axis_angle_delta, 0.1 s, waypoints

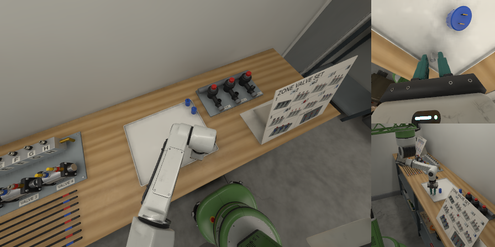R 554 77 37, 0 0 -100, 75 -67 0, 26. Base. Head -28 68. Camera 492 168 629, 33 -18 -93, -47 -88 0

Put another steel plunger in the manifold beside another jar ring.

position: 0.0 0.0 0.0; rotation: -0.19 -0.23 -0.95 0.5; gripper: 0.0
base: 0.0 0.0 0.0
head: 0.0 -0.1
